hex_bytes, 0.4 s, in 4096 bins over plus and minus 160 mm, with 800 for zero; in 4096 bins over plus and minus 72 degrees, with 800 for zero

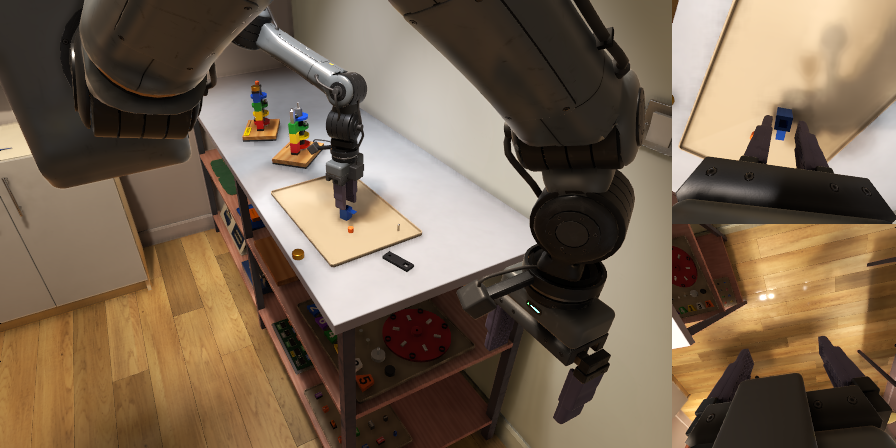R 201 427 328, 0 100 0, 43 0 -90, 94. L 7 629 1021, 0 100 0, 63 0 78, 33. Base. Camera 686, -2 57 82, 100 3 0

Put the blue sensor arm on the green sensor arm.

8008008008008008000008017F5947800800800A57800800800
